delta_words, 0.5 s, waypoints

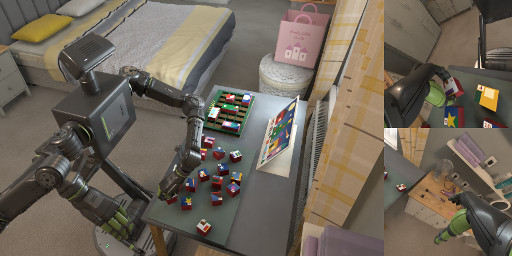R -254 733 416, 0 100 -1, 93 0 -36, 96, tips 15 -12 123, 21 106 124, 4 106 125, -13 107 122, -28 104 102. L -139 1063 726, 0 100 0, 91 0 42, 41, tips 15 -19 124, 24 -75 125, 6 -74 125, -10 -40 61, -21 -39 56. Base. Camera 1909, -3 68 73, 100 4 0

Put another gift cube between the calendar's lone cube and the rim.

R right 0t500500500 L right 37 up 28 away 78 tipaway 1 ccw 23 close 15t501487497i499508499m500507499r500499496l500498496 B500500500
